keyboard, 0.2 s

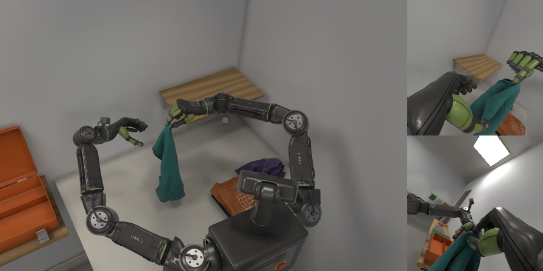R -83 956 1036, -74 59 -32, -54 -81 -23, 0, tips 19 40 123, 16 56 125, 6 45 62, -10 43 56, -22 42 51. L -190 1004 1026, 84 54 2, -4 9 -99, 70, tips 15 -4 124, 21 -89 126, 4 -89 125, -12 -90 122, -28 -91 108. Base. Camera 1429, 3 70 72, 100 -5 0

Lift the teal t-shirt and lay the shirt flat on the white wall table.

L> a1 f2 s4 q2 x1
